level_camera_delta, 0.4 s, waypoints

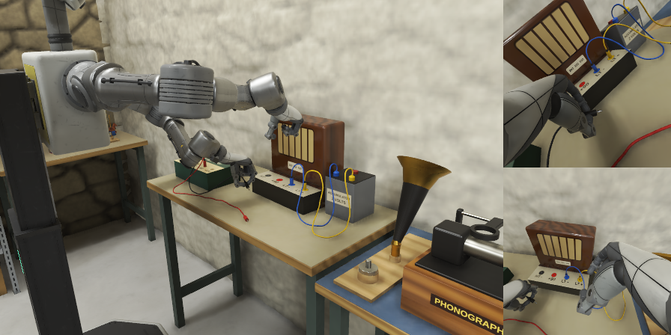R 74 309 1239, -24 86 44, 87 -1 49, 20, tips 16 25 122, 17 76 123, 7 47 80, -11 44 71. L -44 535 1426, 19 98 7, -91 20 -35, 0, tips 18 -38 122, 19 -60 123, 7 -48 68, -11 -47 60. Base. Camera 610, -1 31 95, 100 5 0

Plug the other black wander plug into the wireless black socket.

R500500500500500500501t500500500i500500500m500500500r500500500 L538474547552524508501t501486495i502513494m500500500r500501500 B500500500
